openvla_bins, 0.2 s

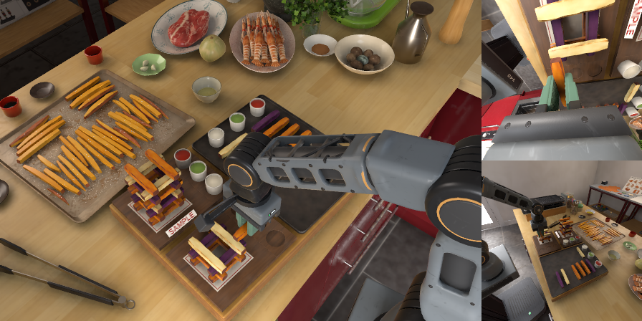R 20 118 888, 0 62 78, -72 -54 43, 14. Camera 930, -1 -63 -78

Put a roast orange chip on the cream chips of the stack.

106 141 114 127 129 130 34
